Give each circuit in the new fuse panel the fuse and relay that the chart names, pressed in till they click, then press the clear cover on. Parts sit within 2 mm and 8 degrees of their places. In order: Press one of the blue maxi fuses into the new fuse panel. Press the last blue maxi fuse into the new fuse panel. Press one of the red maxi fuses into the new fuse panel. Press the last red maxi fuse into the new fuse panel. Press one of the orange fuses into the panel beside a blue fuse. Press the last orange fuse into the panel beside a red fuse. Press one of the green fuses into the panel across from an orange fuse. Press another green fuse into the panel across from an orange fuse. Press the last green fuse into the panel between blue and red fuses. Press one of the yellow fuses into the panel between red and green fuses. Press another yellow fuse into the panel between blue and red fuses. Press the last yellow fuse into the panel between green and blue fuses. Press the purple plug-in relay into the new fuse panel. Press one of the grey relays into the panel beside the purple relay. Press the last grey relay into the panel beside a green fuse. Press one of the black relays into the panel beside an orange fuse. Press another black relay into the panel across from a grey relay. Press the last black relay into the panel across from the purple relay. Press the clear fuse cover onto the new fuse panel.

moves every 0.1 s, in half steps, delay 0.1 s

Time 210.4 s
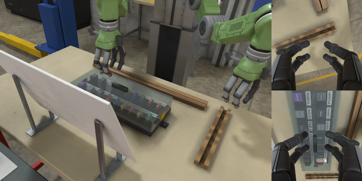C536 R475591415501600500554500584040t519472647i518528646m482528646r482472646e484551487 L583597381495600498582505557033t518525647i518475647m482475646r482525647e577564453

R412500582
R412502582
R411500580
R414500581
R416500580
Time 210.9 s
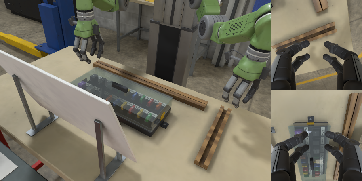C536 R453591435501600500554500584040t519472647i518528646m482528646r482472646e477551503 L583597381495600498582505557033t518525647i518475647m482475646r482525647e577564453

R421500574
R438502556
R460502537
R480500520
hold
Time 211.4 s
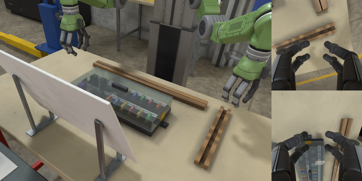C536 R437591449501600501554499584040t519472647i518528646m482528646r482472646e473551513 L583597381496600498582505557033t518525647i518475647m482475646r482525647e577564453

hold
hold
hold
hold
hold
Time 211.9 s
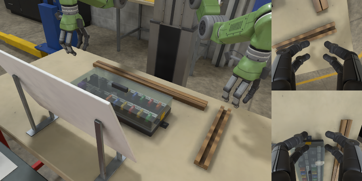C536 R437591449500600501554499584040t519472647i518528646m482528646r482472646e473551513 L583597381496600498582505557033t518525647i518475647m482475646r482525647e577564453

hold
hold
hold
hold
hold
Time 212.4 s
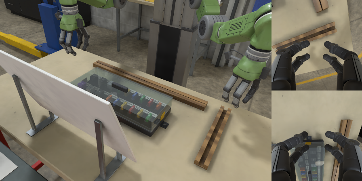C536 R437591449500600501554499584040t519472647i518528646m482528646r482472646e473551513 L583597381496600498582505557033t518525647i518475647m482475646r482525647e577564453

done
